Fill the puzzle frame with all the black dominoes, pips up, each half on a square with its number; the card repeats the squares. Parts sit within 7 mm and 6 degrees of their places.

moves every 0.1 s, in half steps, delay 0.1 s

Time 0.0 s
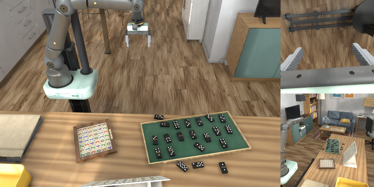C542 R495661529500600500400500505110e405601532

hold
B500502500
B500507500
B500515500
B500523500
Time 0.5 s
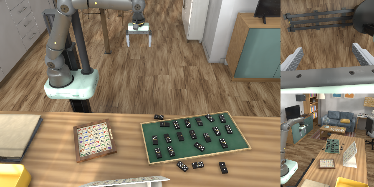C542 R498661529500600500400500505110e408601532

B500530499
B500536499
B500542500
B500547500
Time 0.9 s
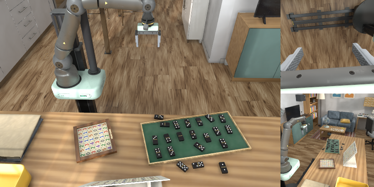C542 R514661528500600500400500505110e423601531

B500553499
B500558499
B500561499
B500564499
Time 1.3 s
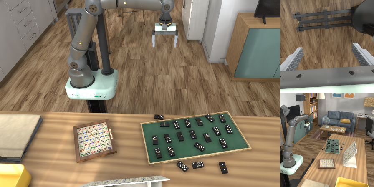C542 R539661526500600500400500505110e449601529

B500567499
B500569499
B499570499
B499570499
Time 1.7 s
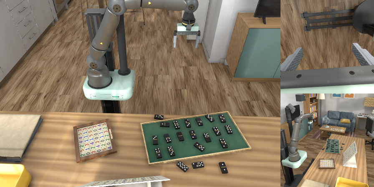C542 R565661524500600500400500505110e471601528

B500569499
B500568499
B499566499
B499563499
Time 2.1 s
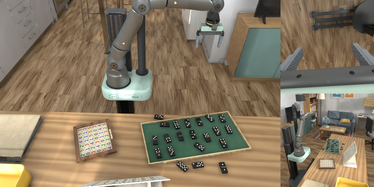C542 R600661522500600500400500506110e510601526

B500559499
B500555500
B499551500
B499545499
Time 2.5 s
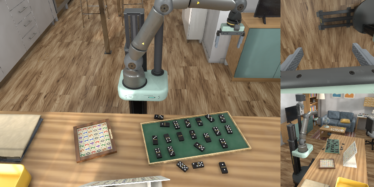C542 R625661521500600500400500506110e534601525

B500539499
B500532500
B499526500
B499519500
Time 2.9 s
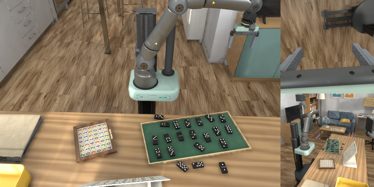C542 R639661520500600500400500506110e547601524

B500511500
B501504500
hold
hold
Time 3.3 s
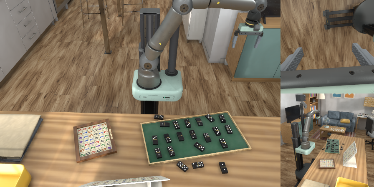C542 R643661520500600500400500506110e552601524

hold
hold
R490506483500506500460
R480512463500510500460
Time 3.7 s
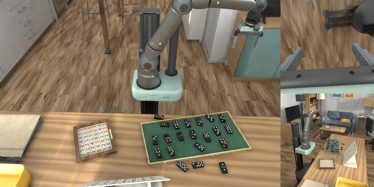C542 R642662518500600500400500508091e551601524

R468516442500516500460
R459520429500520500471
R454524416500524500500
R450528409500526500500
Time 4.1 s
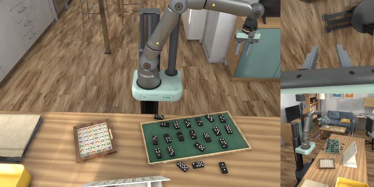C542 R635665506500600500402500520041e547599522

R449530407500526500500
R449528407500526500500
R449528407500526500500
R449528407500526500500
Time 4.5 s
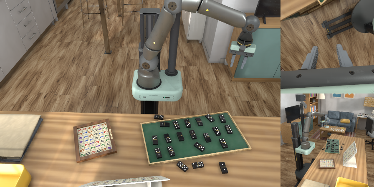C542 R623672485500600500408500540041e541597518

R449528407498526501500
R449528407498526501500
R449528407500526500500
R450528409500526500500
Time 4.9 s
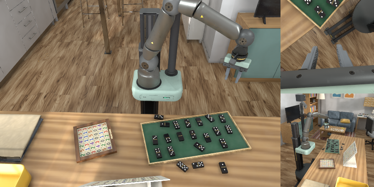C542 R612678464500600500418500557041e539597514

R450528409500526500500
R450528409500526500500
R448528405498526501500
R449528407498526501500
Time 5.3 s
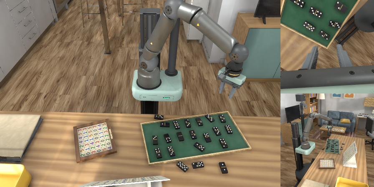C542 R600685444500600501431500573041e540599507

R450528409500526500500
R449530407500526500500
R450530409500526500500e520524455
R450528409498526501500
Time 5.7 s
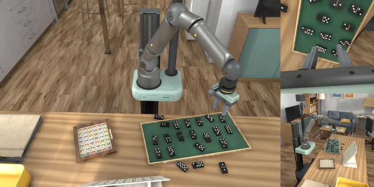C542 R587692421500600501450499586041e544605494

R450528409497526499500
R446530406499526498500
R449530407500526500500
R451534411498526501500
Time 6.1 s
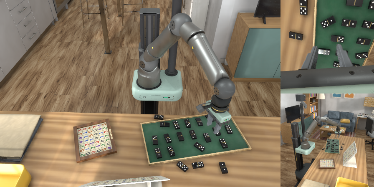C542 R575698400500600501468499595041e546613481

R454542416498524501500
R459548424500520500500
R472550449499514498500
R485546474497508499500
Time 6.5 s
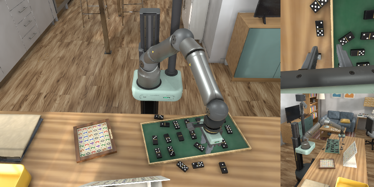C542 R567707385500600501482499598041e546621470

R494526490498504501500
R498508497
hold
hold
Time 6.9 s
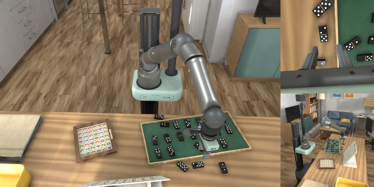C542 R566712383500600500485500599041e546625466

R497514495
R492528491
R486546488
R483554487
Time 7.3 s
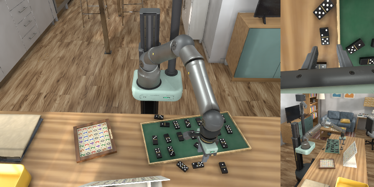C542 R564718381500600500485500599041e546627464

R489552490499500498500
R498542497
R500534500
R500530500
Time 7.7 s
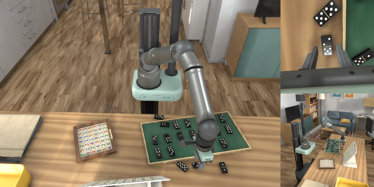C542 R562727380500600500485500599041e546630461

R500516500
R500504500
hold
hold
R500500500500500500475
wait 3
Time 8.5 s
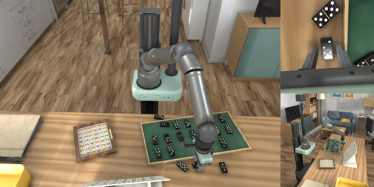C542 R562730380500600500485500599041e547632460

hold
hold
R500496500
R500480500
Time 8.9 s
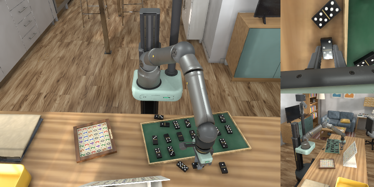C542 R562730380500600500485500599024e547632460

R494460501500498500500
R470448504500484500500
R441448507500470500500
R415464509500464500500
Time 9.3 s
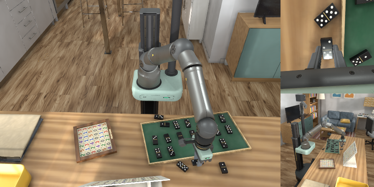C542 R560723381500600499479501598024e544628462

R398486512503464501500
R392496514503464501500
R389498513500464500500
R390500515500462500500
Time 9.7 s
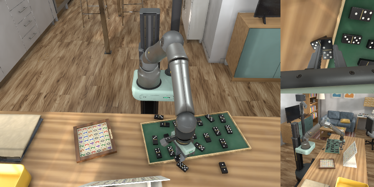C542 R535718384500600500450500587024e529619465

R392500514500462500500
R391500512500464500500
R389500513500464500500
R389502513501464502500
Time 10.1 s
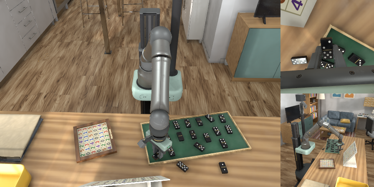C542 R514718386501600500430501571024e519616466

R392498514500464500500
R390500515500464500500
R389500513500464500500
R391500512500462500500
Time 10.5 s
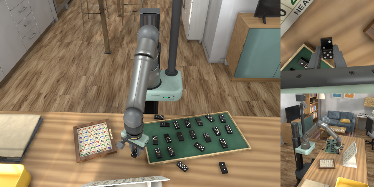C542 R486718390501600500411500546024e503615467

R392500514498462501500
R392500514498464501500
R391500512501464502500
R389502513501464502500
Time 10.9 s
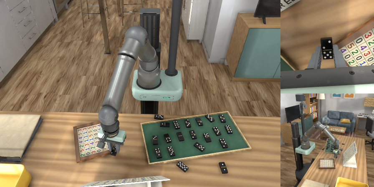C542 R465718393500600499403500523024e493616467

R392502514500464500500
R394502515500464500500
R401506513500464500500
R422512510498462501500
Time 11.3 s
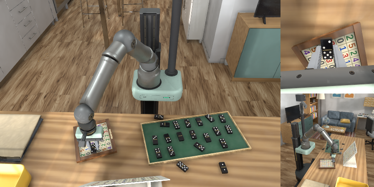C542 R440718396500600500400500494024e480621467

R448516506498466501500
R473512502500480500500
R491504501
hold
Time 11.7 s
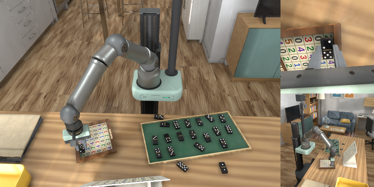C542 R428721398500600500404500471024e472625468

hold
R499506498
R501512497
R501514497
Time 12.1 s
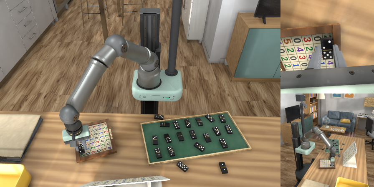C542 R428722398500600500404500471024e471625467

R500512500
R500514500
R500518500
R498514497
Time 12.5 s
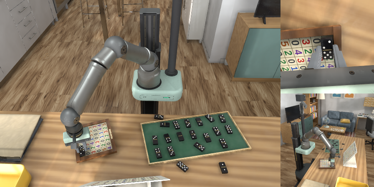C542 R428726397500600500404500471024e471627466

R497506495
hold
R499500498
hold
R500500500
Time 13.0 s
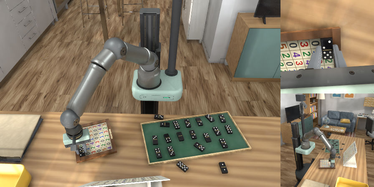C542 R427727397500600500404500471024e470628465

R500500500500498500517
hold
hold
hold
R500496500
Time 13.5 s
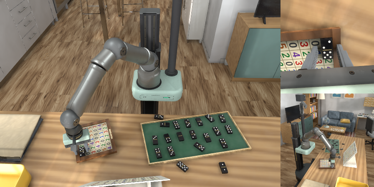C542 R427727397500600500404500471041e470628465

R501482502
R508466502
R532458506500502500500
R558460512500504500500
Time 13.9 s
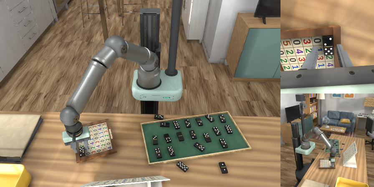C542 R430720397500600500404500471041e473624468

R579474515500506500500
R592490517500508500500
R596498519500508500500
R597498521500508500500
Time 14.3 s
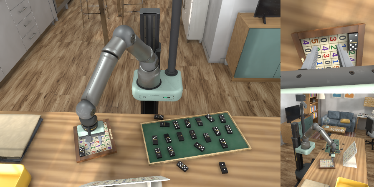C542 R450717401500600499403500477041e484614473

R598500520502508499500
R598500520502510499500
R596500519500510500500
R598498520500508500500
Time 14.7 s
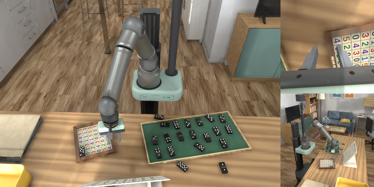C542 R471717405500600500401500484041e494608478

R598500520502508499500
R597500518502508499500
R597500518500508500500
R597500521500510500500
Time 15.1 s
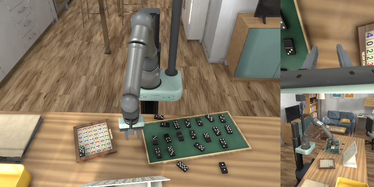C542 R493717409500600500401500490041e504604482

R593504519500508500500
R586508516502506499500
R569512514502504499500
R548514511499504498500
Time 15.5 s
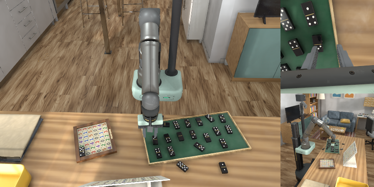C542 R511718413500600500400500495041e510603483

R525510506
hold
hold
hold
hold
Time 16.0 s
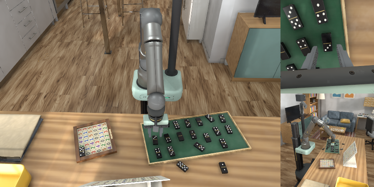C542 R515720414500600500400500496041e512603483

R501520497500498500500
R501540497500496500500
R501540497
R500530500500498500500
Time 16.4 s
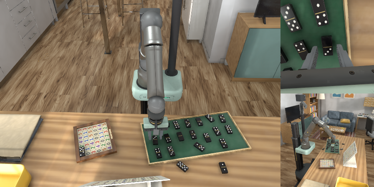C542 R515726413500600500400500495041e512605479

R500516500
hold
hold
R500500500500500500475
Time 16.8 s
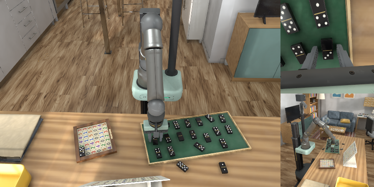C542 R515728413500600500400500494041e512606478

hold
hold
hold
R498498501
R498482501
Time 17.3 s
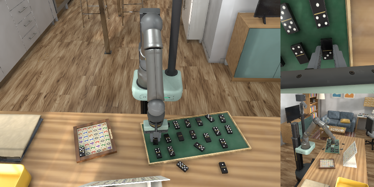C542 R515728413500600500400500494024e512606478

R495466499500502500500
R470460492500510500500
R441462487500522500500
R419474481500534500500
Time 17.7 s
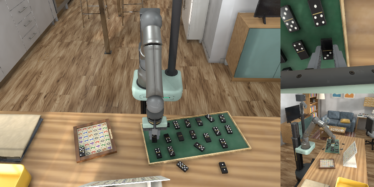C542 R512722413500600500400500497024e511604481

R406490480500542500500
R401500478500548500500
R401500478500552500500
R403500479501554502500
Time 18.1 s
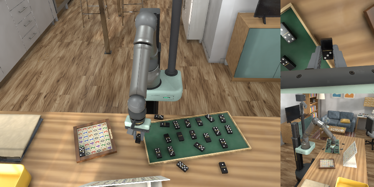C542 R492719409500600500404500528024e505605480

R403500479501554502500
R402500477498554501500
R402500477498554501500
R402500477500554500500
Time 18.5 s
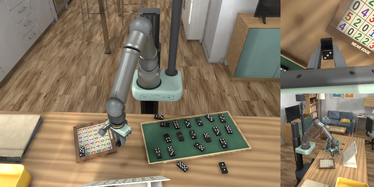C542 R468719403500600500427500569024e498612472

R403502479500552500500
R406504480500548500500
R411506481498542501500
R430514484498530501500
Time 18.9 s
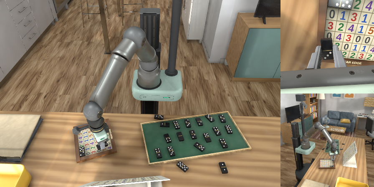C542 R449719399501600501455500589024e492618466

R452516489500518500500
R475510494500510500500
hold
hold
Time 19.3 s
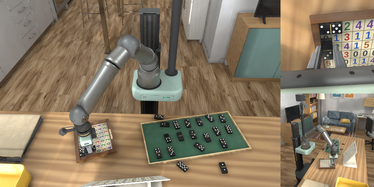C542 R438722397501600500471500596024e486624462

R500500500
R500502500
R500508500
R498516501500498500500
